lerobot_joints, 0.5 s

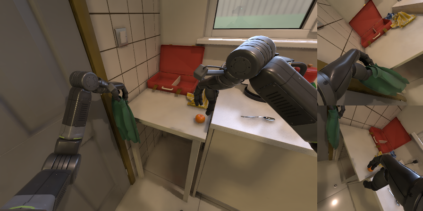R joints 91 12 -54 87 60 -93 29, 546 31 1054, 0 0 -100, 82 57 0, 46, tips 15 17 124, 24 77 125, 6 78 125, -10 40 66, -21 39 60. L joints 50 39 4 95 43 -90 -4, 585 418 984, 23 -2 -97, -97 9 -23, 2, tips 16 -41 122, 24 -59 125, 6 -57 124, -10 -43 56, -22 -42 51. Torso joints 225. Base. Head 21 29. Camera 133 35 1330, 76 32 -57, 36 -93 -4
{"right_j1.pos": 90.6, "right_j2.pos": 11.5, "right_j3.pos": -53.8, "right_j4.pos": 86.7, "right_j5.pos": 60.5, "right_j6.pos": -92.8, "right_j7.pos": 28.9, "right_grip.pos": 48, "right_thumb_x.pos": 14.7, "right_thumb_y.pos": 16.6, "right_thumb_z.pos": 124.4, "right_index_x.pos": 23.6, "right_index_y.pos": 77.1, "right_index_z.pos": 125.5, "right_middle_x.pos": 6.3, "right_middle_y.pos": 77.5, "right_middle_z.pos": 125.4, "right_ring_x.pos": -9.8, "right_ring_y.pos": 39.8, "right_ring_z.pos": 66.5, "right_little_x.pos": -21.0, "right_little_y.pos": 39.3, "right_little_z.pos": 59.8, "left_j1.pos": 49.8, "left_j2.pos": 38.5, "left_j3.pos": 4.4, "left_j4.pos": 94.6, "left_j5.pos": 42.5, "left_j6.pos": -89.7, "left_j7.pos": -3.9, "left_grip.pos": 2, "left_thumb_x.pos": 15.8, "left_thumb_y.pos": -40.9, "left_thumb_z.pos": 122.4, "left_index_x.pos": 23.5, "left_index_y.pos": -58.6, "left_index_z.pos": 124.8, "left_middle_x.pos": 5.5, "left_middle_y.pos": -57.4, "left_middle_z.pos": 124.1, "left_ring_x.pos": -10.0, "left_ring_y.pos": -42.7, "left_ring_z.pos": 56.0, "left_little_x.pos": -21.8, "left_little_y.pos": -41.9, "left_little_z.pos": 50.6, "t1.pos": 224.9, "forward.pos": 0.0, "left.pos": 0.0, "turn_left.pos": 0.0, "pan.pos": 21.2, "tilt.pos": 28.7}

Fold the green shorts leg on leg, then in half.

{"right_j1.pos": 90.6, "right_j2.pos": 11.5, "right_j3.pos": -53.8, "right_j4.pos": 86.7, "right_j5.pos": 60.4, "right_j6.pos": -92.8, "right_j7.pos": 28.9, "right_grip.pos": 48, "right_thumb_x.pos": 14.7, "right_thumb_y.pos": 16.7, "right_thumb_z.pos": 124.4, "right_index_x.pos": 23.6, "right_index_y.pos": 76.9, "right_index_z.pos": 125.5, "right_middle_x.pos": 6.3, "right_middle_y.pos": 77.4, "right_middle_z.pos": 125.4, "right_ring_x.pos": -9.8, "right_ring_y.pos": 39.8, "right_ring_z.pos": 66.4, "right_little_x.pos": -20.7, "right_little_y.pos": 39.3, "right_little_z.pos": 59.9, "left_j1.pos": 45.5, "left_j2.pos": 36.8, "left_j3.pos": 3.7, "left_j4.pos": 91.3, "left_j5.pos": 40.4, "left_j6.pos": -87.0, "left_j7.pos": -6.0, "left_grip.pos": 0, "left_thumb_x.pos": 17.1, "left_thumb_y.pos": -54.2, "left_thumb_z.pos": 117.0, "left_index_x.pos": 22.1, "left_index_y.pos": -50.4, "left_index_z.pos": 121.8, "left_middle_x.pos": 5.9, "left_middle_y.pos": -50.7, "left_middle_z.pos": 121.3, "left_ring_x.pos": -10.1, "left_ring_y.pos": -43.0, "left_ring_z.pos": 55.9, "left_little_x.pos": -21.4, "left_little_y.pos": -41.6, "left_little_z.pos": 50.9, "t1.pos": 225.3, "forward.pos": 0.1, "left.pos": 0.0, "turn_left.pos": 0.0, "pan.pos": 21.2, "tilt.pos": 28.7}
